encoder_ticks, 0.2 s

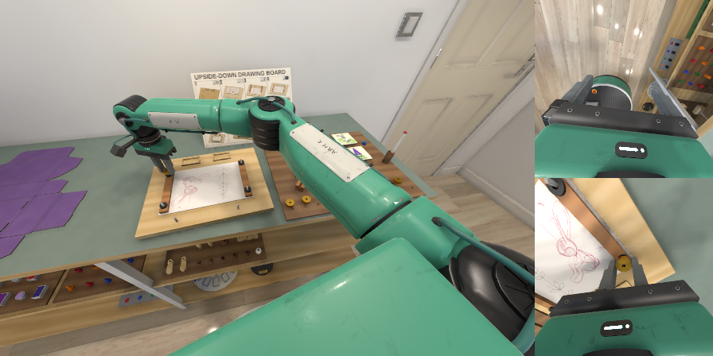R joints 94 -6 -96 52 -83 87 94, 684 115 59, 0 0 -100, 60 80 0, 27. L joints 98 130 -93 128 -91 95 -103, 200 603 44, 0 -1 -100, 98 -19 0, 110. Torso joints 493. Base. Head -23 46. Camera 127 -29 486, 64 -28 -72, -39 -92 0
3120,1982,960,2639,1104,3043,3122,27,3159,3528,991,3503,1008,3132,875,110,493,0,0,2048,1785,2568

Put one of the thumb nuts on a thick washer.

3125,1984,951,2643,1112,3039,3458,0,3159,3529,992,3503,1008,3132,876,110,493,0,0,2048,1785,2568
